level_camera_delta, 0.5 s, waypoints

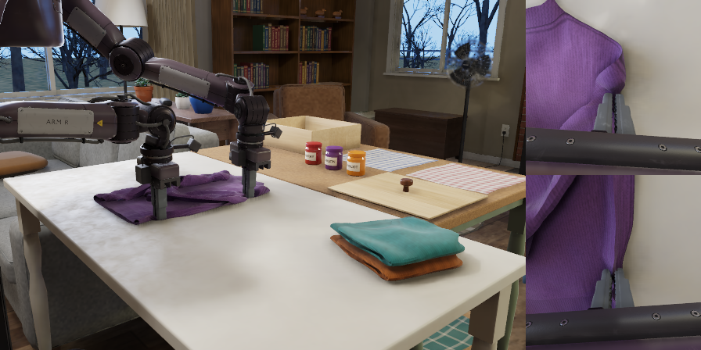R -226 352 1004, -2 100 3, 63 4 -78, 4. L -35 351 1160, -4 100 5, 62 7 -78, 3. Base. Camera 367, 0 26 97, 100 0 0

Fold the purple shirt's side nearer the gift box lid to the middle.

R498493501497500499501 L497493504497499498501 B500500500
